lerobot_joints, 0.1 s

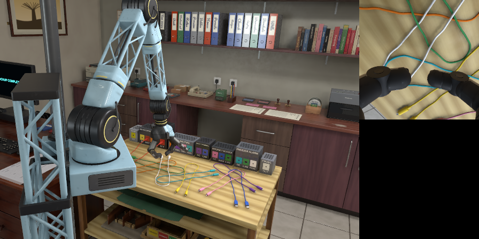R joints -49 34 -2 130 -10 11 45, 418 366 908, 10 3 -99, 97 21 10, 19, tips 0 -22 157, 30 125 157, 0 20 160, -30 122 159. Torso joints 584. Base. Camera -9 -986 1565, 33 89 -31, 94 -34 4
{"j1.pos": -48.6, "j2.pos": 34.1, "j3.pos": -1.6, "j4.pos": 129.6, "j5.pos": -10.4, "j6.pos": 11.4, "j7.pos": 45.0, "grip.pos": 13, "thumb_x.pos": 0.0, "thumb_y.pos": -22.1, "thumb_z.pos": 157.4, "index_x.pos": 30.3, "index_y.pos": 124.8, "index_z.pos": 156.9, "middle_x.pos": 0.0, "middle_y.pos": 20.4, "middle_z.pos": 159.8, "ring_x.pos": -30.3, "ring_y.pos": 122.2, "ring_z.pos": 159.3, "t1.pos": 584.1, "forward.pos": 0.0, "left.pos": 0.0, "turn_left.pos": 0.0}

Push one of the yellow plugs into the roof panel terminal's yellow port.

{"j1.pos": -48.8, "j2.pos": 33.2, "j3.pos": -5.5, "j4.pos": 132.7, "j5.pos": -5.2, "j6.pos": 10.4, "j7.pos": 51.5, "grip.pos": 12, "thumb_x.pos": 0.0, "thumb_y.pos": -22.2, "thumb_z.pos": 157.2, "index_x.pos": 30.3, "index_y.pos": 124.8, "index_z.pos": 156.9, "middle_x.pos": 0.0, "middle_y.pos": 20.5, "middle_z.pos": 159.8, "ring_x.pos": -30.3, "ring_y.pos": 125.7, "ring_z.pos": 155.9, "t1.pos": 584.1, "forward.pos": 0.0, "left.pos": 0.0, "turn_left.pos": 0.0}
